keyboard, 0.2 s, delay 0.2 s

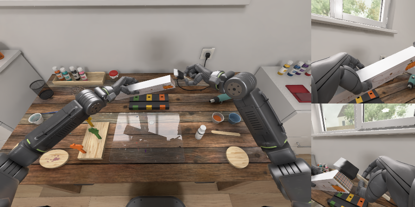R 112 372 420, -73 66 17, -5 -30 95, 0, tips 15 29 90, 16 46 92, 5 38 52, -8 36 47, -18 35 43. L -81 431 424, 79 58 22, 0 35 -94, 16, tips 13 -21 105, 17 -57 106, 4 -42 103, -10 -45 102, -24 -47 92. Base. Head 0 52. Camera 1439, 0 79 62, 100 0 0

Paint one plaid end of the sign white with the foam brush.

R> x1 L> x15
